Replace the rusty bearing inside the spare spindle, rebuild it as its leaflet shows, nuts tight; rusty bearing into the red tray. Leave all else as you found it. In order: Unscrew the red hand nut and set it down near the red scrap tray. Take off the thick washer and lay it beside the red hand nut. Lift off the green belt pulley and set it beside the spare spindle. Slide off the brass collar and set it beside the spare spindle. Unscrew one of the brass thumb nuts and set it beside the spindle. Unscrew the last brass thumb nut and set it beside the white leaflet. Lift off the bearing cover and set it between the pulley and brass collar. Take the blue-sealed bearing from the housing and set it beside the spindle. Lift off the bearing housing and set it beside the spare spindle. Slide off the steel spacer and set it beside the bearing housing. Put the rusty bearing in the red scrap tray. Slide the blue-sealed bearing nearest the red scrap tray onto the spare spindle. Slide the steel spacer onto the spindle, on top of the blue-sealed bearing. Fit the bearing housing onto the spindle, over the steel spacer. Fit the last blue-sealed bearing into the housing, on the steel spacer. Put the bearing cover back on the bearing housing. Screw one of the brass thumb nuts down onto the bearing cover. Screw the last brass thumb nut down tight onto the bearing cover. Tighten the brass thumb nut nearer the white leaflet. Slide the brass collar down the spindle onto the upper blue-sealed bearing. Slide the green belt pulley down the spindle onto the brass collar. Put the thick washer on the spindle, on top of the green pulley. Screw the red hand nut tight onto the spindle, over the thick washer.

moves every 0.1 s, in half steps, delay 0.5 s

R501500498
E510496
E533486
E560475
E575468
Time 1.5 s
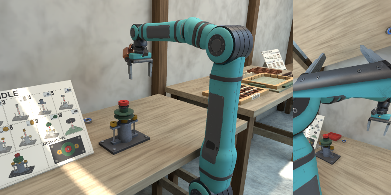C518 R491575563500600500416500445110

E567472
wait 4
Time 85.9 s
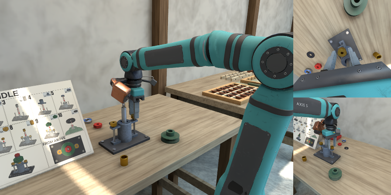C518 R486598483500600500535500406037

R502500499502660499500
R501502499501658499500
R501502498501658498500
R501502498500658500500
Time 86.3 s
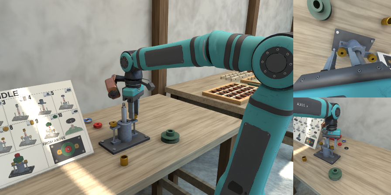C518 R486598483500600500454500411037

R500500498500660500500
R500500498502660500500
R502500499502660499500
R502502499502658499500
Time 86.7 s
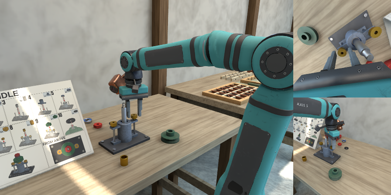C518 R486598483500600500403500474037

R502502499500658500500
R501502498500658500500
R501500498500658500500
R501500498498630499500
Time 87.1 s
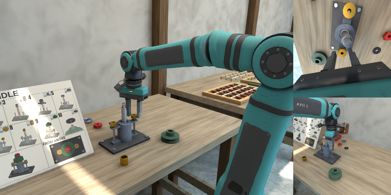C518 R486598483500600500416500554037

R500500498498586500463
hold
hold
hold
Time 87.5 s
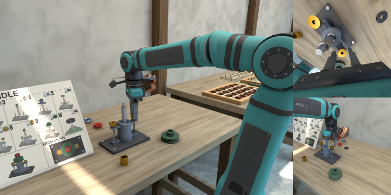C518 R486599483500600500483500598037

hold
R500500500500472500500
R500500500500428500500
R500500500500388500500
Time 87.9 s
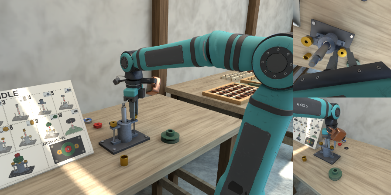C518 R486599483500600500529500596027

R500500498500362500500
R500500498500352500500
R500500498500346500500
R501500498500346500500
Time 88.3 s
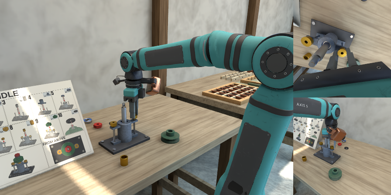C518 R486599483500600500525500597027

R501500498500346500500
R501498499500346500500
R500498500500346500500
R499498498500346500500
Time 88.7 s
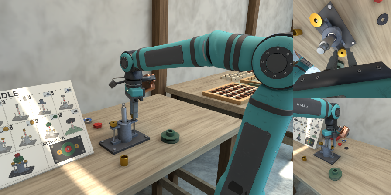C518 R486598483500600500458500591027

R500498498500346500500
R500496498500346500500
R500496498500346500500
R501496498500346500500
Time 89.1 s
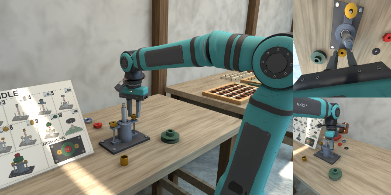C518 R486598483500600500405500532027

R501496498500346500500
R501496499500346500500
R502496499500346500500
R499496498500346500500
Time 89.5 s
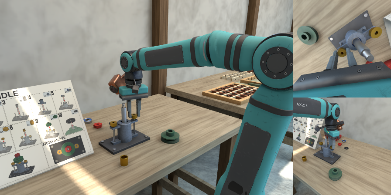C518 R486598483500600500411500454027

R500496498500344500500
R500496498500344500500
R500496498500346500500
R501496498500346500500
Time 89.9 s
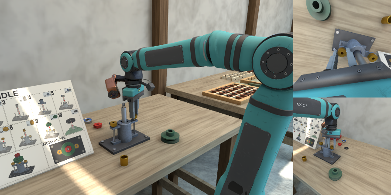C518 R486598483500600500471500404027

R501496498500346500500
R501496499500366500500
R502496499500408500500
hold
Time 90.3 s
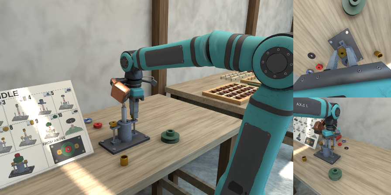C518 R486598483500600500550500413027

hold
hold
R500500498
hold
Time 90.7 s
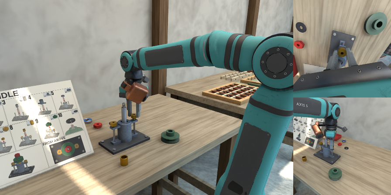C518 R486598483500600500596500472027

hold
hold
hold
R502500498
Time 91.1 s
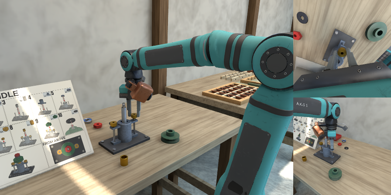C518 R486598483500600500599500485027

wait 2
R502480498
R502462502500502500500
R509448517500514500500
R518448540500532500500
R532464574500568500500
R545482603500602500500
R552506618500630500500
R552526619502646499500
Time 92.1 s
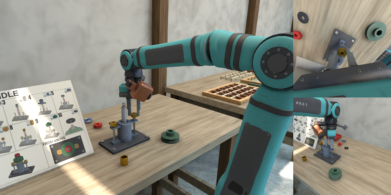C518 R486596483500600500599500485027

R549548611502652499500
R545564601501654499500
R541582586501652498500
R533594572501646498500
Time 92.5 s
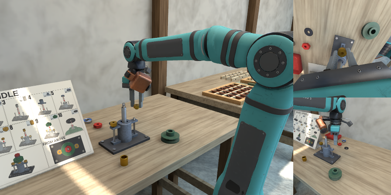C518 R490589492500600499591500459027

R526600554502628498500
R518600538502608500500
R512592522502582500500
R508580512503562501500
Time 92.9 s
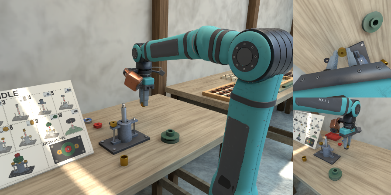C518 R497595509500600499537499407027

R504564505502540499500
R503550501502526499500
R500532500
R499518498500506500500
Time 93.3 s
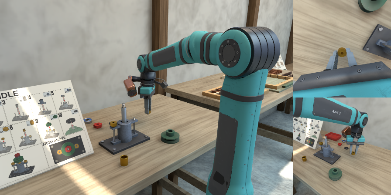C518 R501609519500600499468499405027

hold
hold
R500502497500500500510
hold
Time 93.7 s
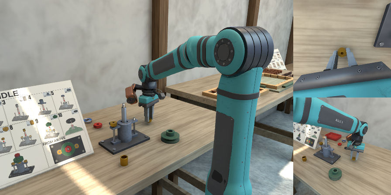C518 R502620521500600500443500418027

hold
R502502499
hold
hold
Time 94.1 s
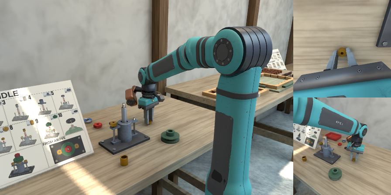C518 R502622521500600500441500419027

hold
R500474497501502502500
R499444496501510502500
R494400489501528502500
R487368480500550500500
R475348461500576500500
R464344441500596500500
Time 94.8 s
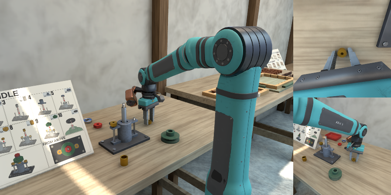C518 R502622521500600500441500419037

R451356420500612500500
R440370404500622500500
R432392391500626500500
R428410384500626500500
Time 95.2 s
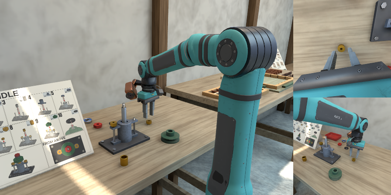C518 R501611520500600500433500426037

R425430378500624502500
R422446373498622502500
R418466368498618502500
R415488365498612501500
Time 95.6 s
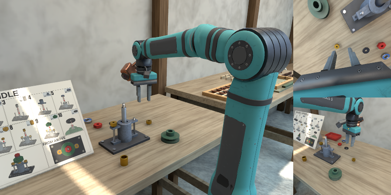C518 R495588510500600501405500470037

R417514367498602501500
R428542384498586501500
R446568410499566501500
R465590441497544500500
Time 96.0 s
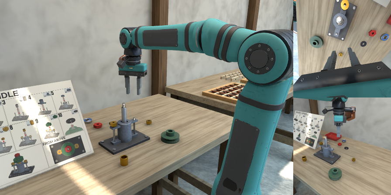C518 R484576493500600501406500534037

R482600469497526501500
R492600486
R498590495
R500574496
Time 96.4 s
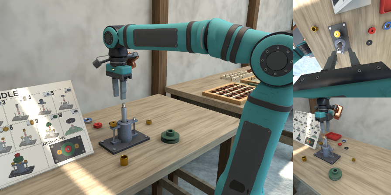C518 R471576473500600501438499579037

R501554498
R501532498
hold
hold
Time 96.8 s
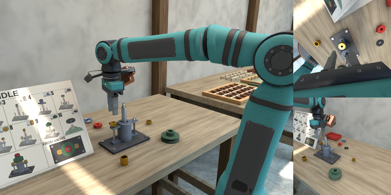C518 R467589466500600500455500589037

R501502498502500501463
hold
hold
hold
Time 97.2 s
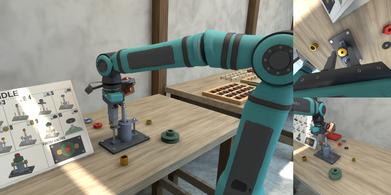C518 R467599466500600500455500589037

hold
hold
R501500498500454500500
R501500498500410500500
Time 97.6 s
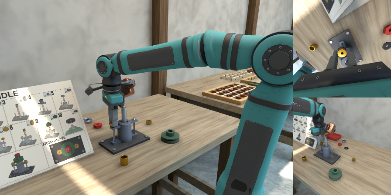C518 R466600466500600500455500589026

R501500498500370500500
R501500498500352500500
R501500499500346500500
R501500497500344500500
R501498497500344500500
R502498498500344500500
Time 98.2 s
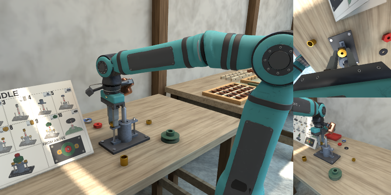C518 R466600466500600500435500576026

R502498498500344500500
R500498498500344500500
R501496498500346500500
R501496498500346500500
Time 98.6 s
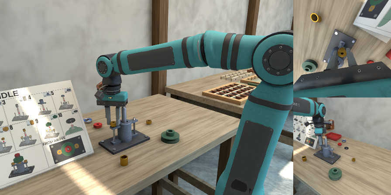C518 R467599466500600500400500507026

R502496499500344500500
R502496499500344500500
R501496497500344500500
R500496498500344500500
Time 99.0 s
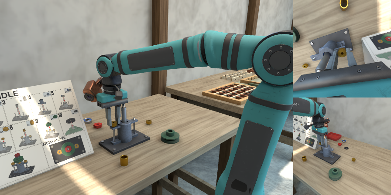C518 R467599466500600500427500432026

R500496498500344500500
R501496498500344500500
R501496498500344500500
R500496497500344500500
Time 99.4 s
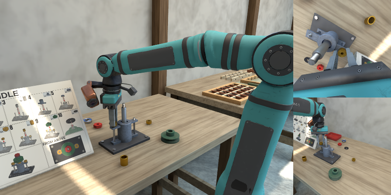C518 R467599466500600500499500400026

R500496497500344500500
R501496497500344500500
R499496498500350500500
R500496498500386500500
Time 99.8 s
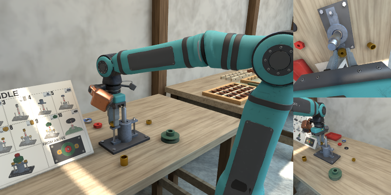C518 R467599466500600500572500430026

R500496498500430500500
hold
hold
R501496498500496500500
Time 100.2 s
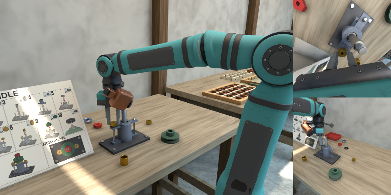C518 R467599466500600500600500504026

hold
hold
R501496498500500500511
hold
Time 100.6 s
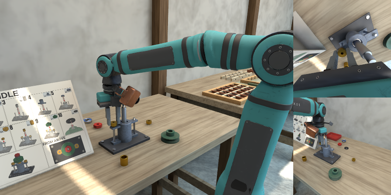C518 R467599466500600500590500543026

hold
hold
R501500498500506500500
R501500498500542500500
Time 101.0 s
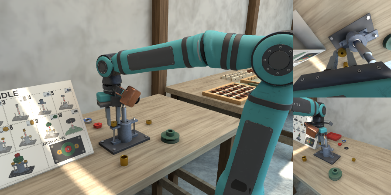C518 R467599466500600500590500544028

R501500498500588500500
R501502498500626500500
R502502499500648500500
R502502498500654500500
R502500500500658500500
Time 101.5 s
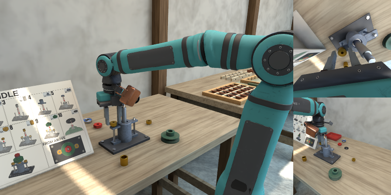C518 R466599466500600500590500543037

R502500499500658500500
R500500500500660500500
R502502499501660502500
R501502498502660501500
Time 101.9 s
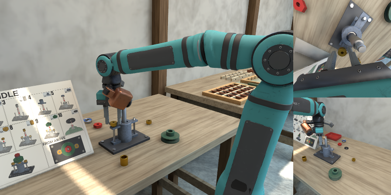C518 R466599466500600500598500483037

R501502498501658503500
R500500498500658502500
R500500498500658502500
R502500498500660500500
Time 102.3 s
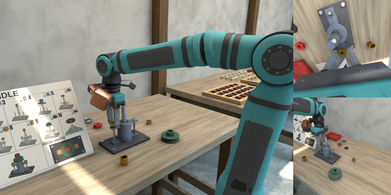C518 R467599466501600500554500416037

R502502499500660500500
R502502499500660500500
R501502499501658499500
R501500498501658498500
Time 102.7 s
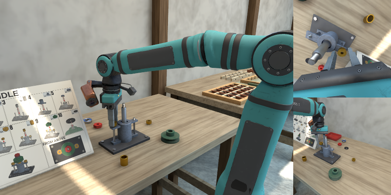C518 R466599466500600500474500403037

R501500498501658498500
R500500498502660500500
R500500498502660500500
R502502500502660500500
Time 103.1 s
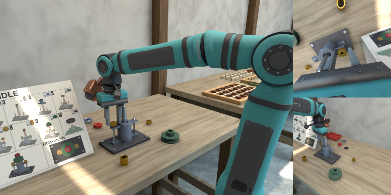C518 R467599466500600500411499454037

R502502499500658500500
R502502499500658500500
R501500498500658500500
R501500498500626500500
